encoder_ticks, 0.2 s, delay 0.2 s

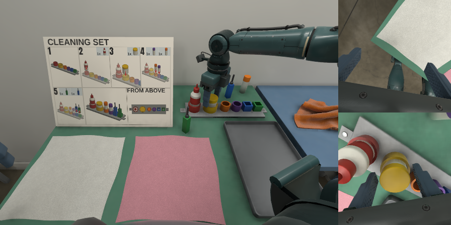R joints 111 60 -121 89 100 -79 4, 485 -389 59, -1 -2 -100, 35 -94 1, 61. L joints 108 58 -92 118 -76 97 -119, 387 229 164, 0 0 -100, 0 -100 0, 110. Torso joints 301. Base. Head -25 42. Camera 105 -35 435, 67 -31 -67, -42 -91 0
3309,2735,674,3059,3185,1151,2095,61,3273,2702,1001,3387,1189,3151,694,110,301,0,0,2048,1763,2526

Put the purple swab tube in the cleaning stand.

3347,2680,678,2936,3237,1092,2018,61,3274,2702,1002,3386,1190,3152,694,110,300,0,0,2048,1763,2526
